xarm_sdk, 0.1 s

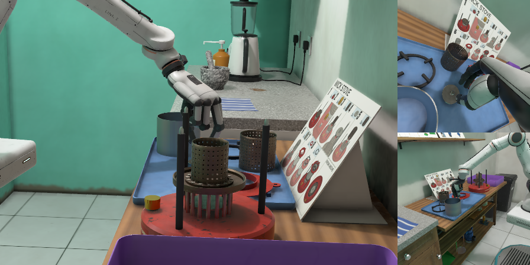R 661 210 87, 0 -1 -100, 94 -35 0, 30, tips 21 41 177, 34 92 178, 9 92 178, -14 57 94, -31 55 85. Camera 901 -1369 492, -15 96 -24, 99 16 3
arm.set_servo_cartesian([660.7, 210.3, 87.1, 179.8, 0.3, 69.3])
arm.set_gripper_position(188)
arm.move_thumb(21.4, 40.8, 176.7)
arm.move_index(33.5, 92.2, 177.8)
arm.move_middle(8.9, 92.2, 177.7)
arm.move_ring(-14.1, 57.0, 94.1)
arm.move_little(-30.6, 55.5, 85.1)

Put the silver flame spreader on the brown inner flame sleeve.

arm.set_servo_cartesian([660.7, 212.5, 75.9, 179.9, -0.1, 69.4])
arm.set_gripper_position(186)
arm.move_thumb(21.5, 40.9, 176.7)
arm.move_index(32.8, 91.9, 178.0)
arm.move_middle(8.9, 92.1, 177.0)
arm.move_ring(-14.1, 57.1, 94.7)
arm.move_little(-30.0, 56.2, 84.7)
